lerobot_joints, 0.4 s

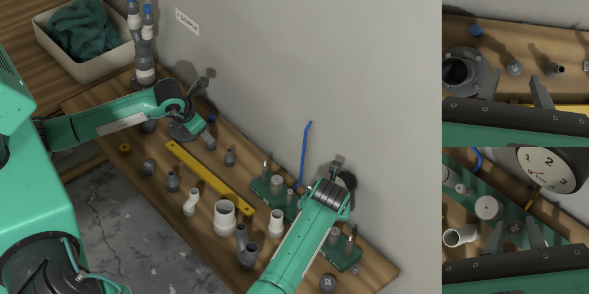R joints 44 9 -40 65 -137 74 -25, 736 -38 836, 25 36 -90, 82 -57 0, 35. L joints 14 30 -13 101 -157 80 23, 617 361 828, 45 4 -89, 11 -99 1, 49. Torso joints 705. Base. Camera 49 -854 2190, 31 61 -73, 89 -46 -1
{"right_j1.pos": 44.5, "right_j2.pos": 8.5, "right_j3.pos": -39.6, "right_j4.pos": 65.4, "right_j5.pos": -136.8, "right_j6.pos": 73.7, "right_j7.pos": -25.3, "right_grip.pos": 31, "left_j1.pos": 13.7, "left_j2.pos": 30.2, "left_j3.pos": -13.1, "left_j4.pos": 100.6, "left_j5.pos": -156.7, "left_j6.pos": 80.4, "left_j7.pos": 23.1, "left_grip.pos": 45, "t1.pos": 705.3, "forward.pos": 0.0, "left.pos": 0.0, "turn_left.pos": 0.0}

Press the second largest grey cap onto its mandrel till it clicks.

{"right_j1.pos": 43.2, "right_j2.pos": 11.2, "right_j3.pos": -39.0, "right_j4.pos": 71.9, "right_j5.pos": -137.2, "right_j6.pos": 76.8, "right_j7.pos": -20.9, "right_grip.pos": 31, "left_j1.pos": 13.6, "left_j2.pos": 30.2, "left_j3.pos": -13.1, "left_j4.pos": 100.6, "left_j5.pos": -156.8, "left_j6.pos": 80.4, "left_j7.pos": 23.1, "left_grip.pos": 45, "t1.pos": 705.2, "forward.pos": 0.0, "left.pos": -0.2, "turn_left.pos": 0.0}
